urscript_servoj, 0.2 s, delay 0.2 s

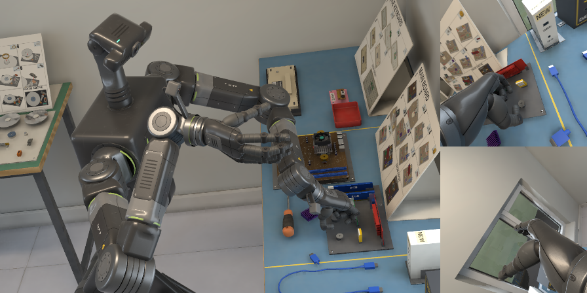R joints 93 62 -43 129 -140 89 -32, 457 -269 651, 87 49 1, 49 -87 -5, 96, tips 15 -12 123, 21 106 124, 4 106 125, -13 107 122, -28 104 102. L joints 65 19 -89 90 29 -89 102, 510 68 55, 0 -1 -100, -89 -45 0, 18, tips 17 -24 107, 17 -70 108, 6 -44 74, -9 -40 66, -21 -39 59. Torso joints 355. Base. Camera 751 -1354 1435, -29 76 -59, 96 24 -16
servoj([1.6249, 1.0765, -0.7501, 2.2595, -2.4502, 1.5617, -0.5659]) # right
rq_move(0) # right
set_thumb([0.015, -0.012, 0.123]) # right
set_index([0.021, 0.106, 0.124]) # right
set_middle([0.004, 0.106, 0.125]) # right
set_ring([-0.013, 0.107, 0.122]) # right
set_little([-0.028, 0.104, 0.102]) # right
servoj([1.1268, 0.3398, -1.5532, 1.5642, 0.5033, -1.5482, 1.7746]) # left
rq_move(208) # left
set_thumb([0.017, -0.024, 0.107]) # left
set_index([0.017, -0.070, 0.108]) # left
set_middle([0.006, -0.044, 0.074]) # left
set_ring([-0.009, -0.040, 0.066]) # left
set_little([-0.021, -0.039, 0.059]) # left
set_torso([0.355])
set_base([0.000, 0.000, 0.0000])

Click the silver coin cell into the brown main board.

servoj([1.1251, 0.3485, -1.5530, 1.5739, 0.5018, -1.5490, 1.7756]) # left
set_thumb([0.017, -0.023, 0.107]) # left
set_middle([0.005, -0.044, 0.074]) # left
set_ring([-0.009, -0.040, 0.067]) # left
set_little([-0.021, -0.039, 0.060]) # left
set_base([0.000, 0.000, 0.0001])
